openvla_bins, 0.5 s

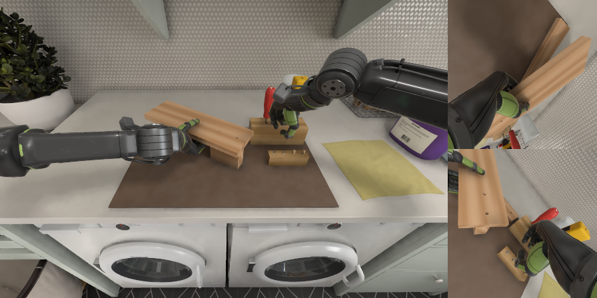R 156 -47 526, 1 75 67, -34 -62 71, 8, tips 17 31 106, 18 63 108, 6 44 74, -10 40 67, -22 39 60. L -88 -71 583, 40 -63 67, 15 -67 -72, 12, tips 14 -33 124, 18 -60 125, 5 -59 124, -12 -57 122, -27 -56 109. Base. Head 0 41. Camera 438, 0 -75 -66

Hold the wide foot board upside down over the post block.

128 128 128 128 128 128 21 128 128 128 128 128 128 128 128 128 128 128 128 128 128 128 126 136 134 130 122 131 0 128 128 128 128 128 128 128 128 128 128 128 128 128 128 128 128 128 128 128 128
